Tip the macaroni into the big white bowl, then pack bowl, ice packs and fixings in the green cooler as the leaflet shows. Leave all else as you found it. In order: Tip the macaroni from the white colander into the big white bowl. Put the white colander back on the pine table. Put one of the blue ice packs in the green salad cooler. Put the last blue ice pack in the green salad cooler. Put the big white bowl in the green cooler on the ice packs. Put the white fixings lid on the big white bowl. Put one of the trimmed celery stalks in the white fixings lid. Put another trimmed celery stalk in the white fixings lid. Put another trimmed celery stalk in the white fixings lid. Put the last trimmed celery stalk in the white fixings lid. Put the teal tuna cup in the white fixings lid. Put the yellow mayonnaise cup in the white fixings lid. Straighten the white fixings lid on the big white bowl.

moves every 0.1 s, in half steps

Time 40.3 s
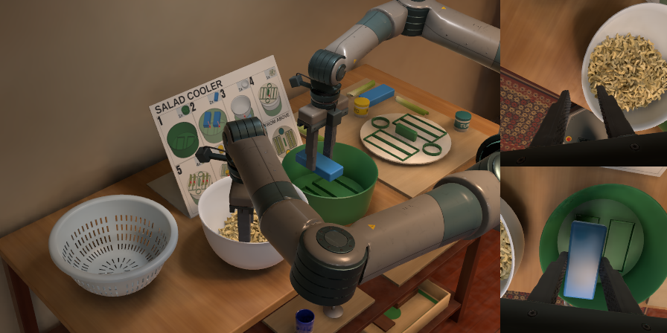C536 R552760607500600500574500567050e615683665 L507750532502598517513483598042e541687439

hold
hold
hold
R502518499
R503542501
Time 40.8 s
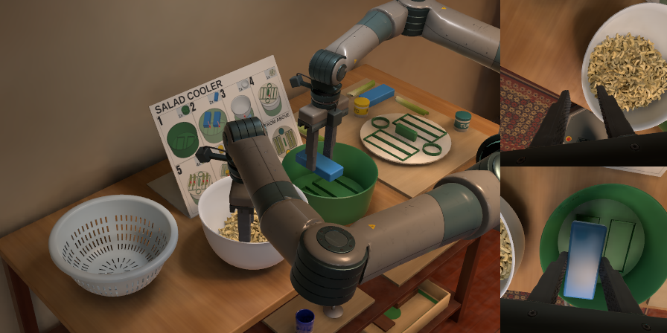C536 R552761607500600499574501567050e615684665 L507750532502598517513483598042e541687439

R503570501
R503586501
R504592500
R504590500500502500500
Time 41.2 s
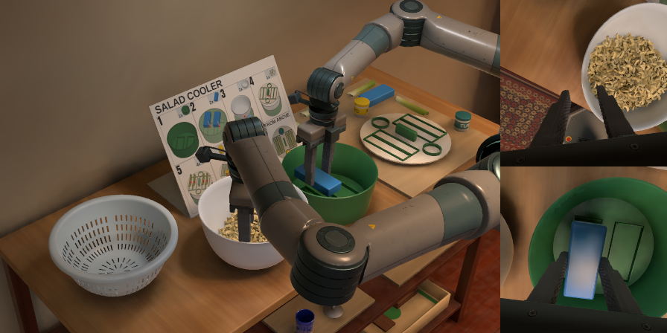C536 R552774608500600499574500567050e614692666 L507750532502598517513483598042e541687439

R504578500
R504564499
R504550499e491538493
R504536499
